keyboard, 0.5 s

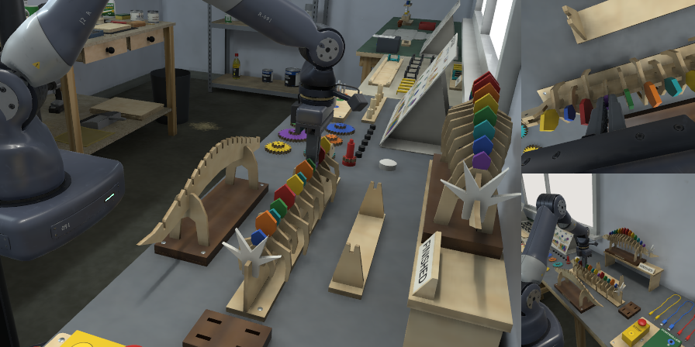R 115 380 896, 1 100 0, -35 0 -94, 6. Base. Camera 491, 2 42 91, 100 -4 0

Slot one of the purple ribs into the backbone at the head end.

> d1 r16 x6
